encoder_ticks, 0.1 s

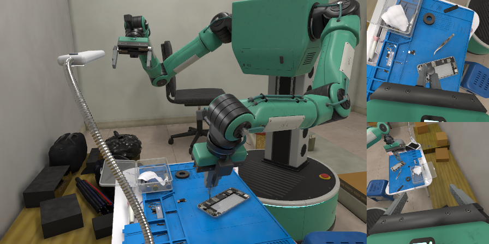R joints 34 47 -11 118 -108 83 -11, 594 -278 328, 53 50 -68, 73 -68 8, 110. L joints 52 12 -24 51 53 -105 -104, 715 186 76, -21 -40 -89, -87 49 -2, 9. Torso joints 387. Camera 1198 578 410, -68 -68 -28, -70 71 -3
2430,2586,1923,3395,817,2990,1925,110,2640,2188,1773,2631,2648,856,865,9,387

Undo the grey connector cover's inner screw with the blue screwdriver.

2430,2586,1923,3395,817,2990,1925,110,2639,2188,1773,2628,2648,859,862,0,387
